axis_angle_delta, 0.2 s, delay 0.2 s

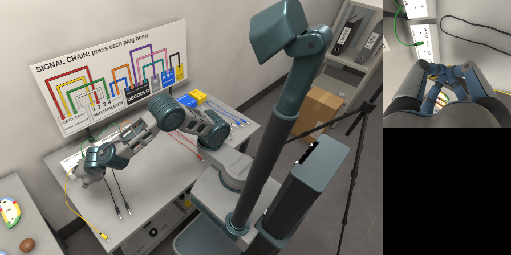R 502 437 110, 53 6 -85, -61 72 -33, 5, tips 0 -15 155, 8 0 152, 0 9 153, -11 0 154. Base. Camera -173 575 965, 48 -54 -70, -71 -70 6

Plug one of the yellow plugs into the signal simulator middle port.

position: 9.8 -1.0 1.1; rotation: 0.03 -1.00 -0.03 27.8; gripper: 0.0; thumb: 0.0 2.3 -1.6; index: -3.0 0.0 -2.5; middle: 0.0 -3.1 -2.5; ring: 3.3 0.0 -2.7
base: 0.0 0.0 0.0
